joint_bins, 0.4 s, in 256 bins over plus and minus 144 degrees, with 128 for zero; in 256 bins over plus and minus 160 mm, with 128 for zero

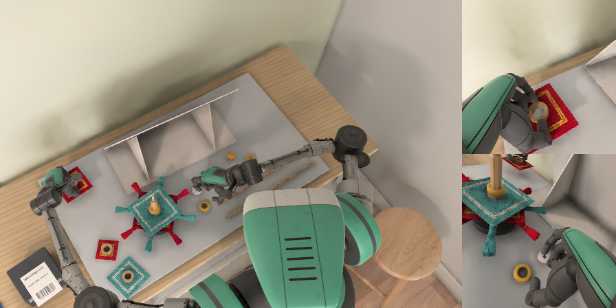R joints 86 49 -81 131 53 -63 70, 431 3 856, -11 27 -96, 93 38 0, 27, tips 16 18 107, 16 75 108, 6 44 74, -10 40 66, -21 39 60. L joints 87 53 -72 62 98 -51 6, 699 335 849, -1 -38 -93, -100 3 0, 17, tips 17 -24 107, 17 -68 108, 6 -44 64, -10 -41 58, -21 -41 52. Torso joints 167. Base. Camera -45 374 2261, 35 -33 -88, -57 -82 8

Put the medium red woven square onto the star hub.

128 128 128 128 128 128 128 72 128 128 128 128 128 128 128 128 128 128 128 128 128 128 128 128 138 133 141 136 117 119 7 128 125 127 129 131 127 128 127 128 128 127 127 128 128 128 128 128 128 128
